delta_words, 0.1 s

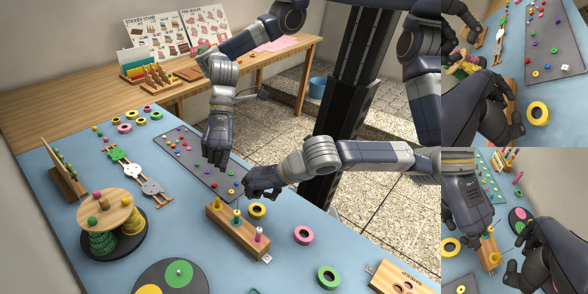R 11 465 514, -1 100 -3, -11 -3 -99, 12, tips 17 28 106, 17 67 108, 7 43 74, -10 40 66, -22 39 59. L 110 554 485, -4 100 2, 92 4 -40, 9, tips 17 -30 106, 18 -65 108, 6 -43 74, -10 -40 66, -21 -39 60. Base. Camera 1444, 0 62 79, 100 0 0

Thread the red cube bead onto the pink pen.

R left 17 down 1 away 48 ccw 3 open 1i500500500m500500499l500500500 L left 37 down 12 away 31 cw 4 tipleft 1t500500500r500500499l500500500 B500500500
